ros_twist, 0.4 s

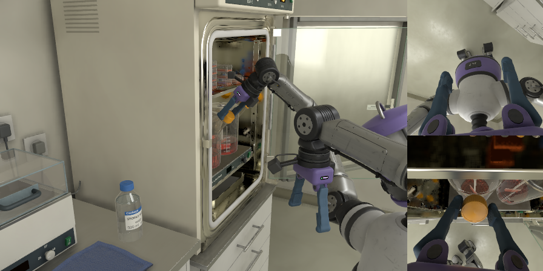R 311 -578 311, 46 -47 -75, -82 -55 -16, 50. L 304 -52 209, 0 0 -100, 0 -100 0, 100. Camera 710 555 607, -25 -92 -30, -96 27 -1

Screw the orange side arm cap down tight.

right_twist: {linear: {x: -0.001, y: 0.001, z: -0.001}, angular: {x: 0.77, y: -0.79, z: -1.26}}
right_gripper: {position: 0.030}
left_twist: {linear: {x: 0.000, y: 0.000, z: 0.000}, angular: {x: 0.00, y: 0.00, z: 0.00}}
left_gripper: {position: 0.100}
